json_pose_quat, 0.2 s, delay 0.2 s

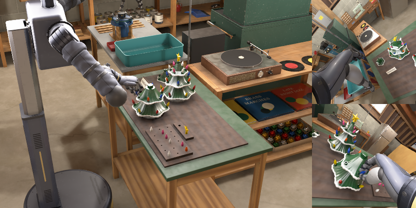R 428 -101 958, 35 1 -94, 92 -20 34, 4, tips 15 37 124, 24 55 126, 6 56 125, -10 43 57, -22 42 52. L 520 241 1308, 0 0 -100, -100 0 0, 96, tips 15 12 123, 21 -106 124, 4 -106 125, -13 -107 122, -28 -104 102. Base. Camera -143 -1928 2037, 30 80 -52, 94 -35 -1
{"right": {"position": [0.428, -0.101, 0.958], "rotation": [0.110, 0.760, 0.625, 0.142], "gripper": 0.004, "thumb": [0.015, 0.037, 0.124], "index": [0.024, 0.055, 0.126], "middle": [0.006, 0.056, 0.125], "ring": [-0.010, 0.043, 0.057], "little": [-0.022, 0.042, 0.052]}, "left": {"position": [0.520, 0.241, 1.308], "rotation": [0.000, 0.707, -0.707, 0.000], "gripper": 0.096, "thumb": [0.015, 0.012, 0.123], "index": [0.021, -0.106, 0.124], "middle": [0.004, -0.106, 0.125], "ring": [-0.013, -0.107, 0.122], "little": [-0.028, -0.104, 0.102]}, "base": [0.000, 0.000, 0.000]}

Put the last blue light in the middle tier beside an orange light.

{"right": {"position": [0.429, -0.099, 0.954], "rotation": [0.110, 0.762, 0.623, 0.141], "gripper": 0.000, "thumb": [0.016, 0.045, 0.121], "index": [0.023, 0.050, 0.124], "middle": [0.006, 0.053, 0.124], "ring": [-0.010, 0.043, 0.056], "little": [-0.021, 0.041, 0.052]}}
